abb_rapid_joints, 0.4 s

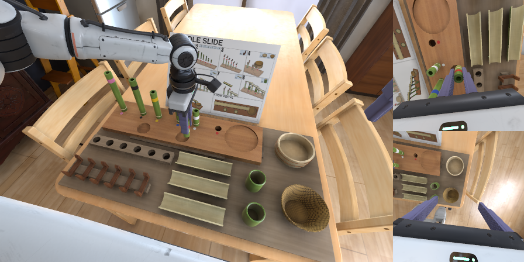R joints 128 56 -103 104 115 -103 48, 409 -285 1073, 0 0 -100, 0 -100 0, 128. L joints 96 29 -110 88 96 -73 -33, 501 143 821, -1 0 -100, -100 1 1, 24. Torso joints 317. Base. Head 14 52. Camera 143 18 1279, 60 15 -79, 24 -97 0
T_ROB_R: MoveAbsJ [128.4,56.2,-103.5,103.8,114.9,-103.2,48.0], vmax, fine, tool0;
T_ROB_R: g_MoveTo 128.0;
T_ROB_L: MoveAbsJ [96.1,28.8,-110.0,88.0,96.4,-73.4,-33.4], vmax, fine, tool0;
T_ROB_L: g_MoveTo 24.1;
Set_torso [317.4];
Set_base [0.0,0.0,0.0];
Set_head [14.1,52.0];

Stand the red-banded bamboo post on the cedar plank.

T_ROB_R: MoveAbsJ [128.4,56.2,-103.4,103.7,115.0,-103.2,47.9], vmax, fine, tool0;
T_ROB_L: MoveAbsJ [92.5,11.7,-107.6,64.2,99.8,-75.6,-39.7], vmax, fine, tool0;
T_ROB_L: g_MoveTo 0.0;
Set_base [-0.1,0.0,0.0];
Set_head [14.2,51.8];
